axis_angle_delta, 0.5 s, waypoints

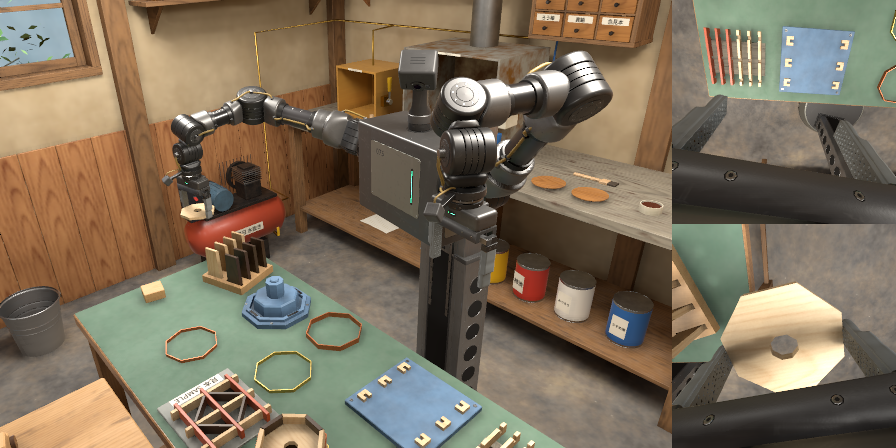R 529 -562 160, 0 -1 -100, 37 -93 1, 107. L 380 505 425, 0 0 -100, 0 -100 0, 110. Base. Camera 973 1084 920, -46 -77 -45, -85 53 -3

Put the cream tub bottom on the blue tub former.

right position: -2.4 19.1 0.0; rotation: 0.06 0.00 -1.00 7.0; gripper: 9.5
left position: 0.0 0.1 0.0
base: 0.0 0.0 0.0
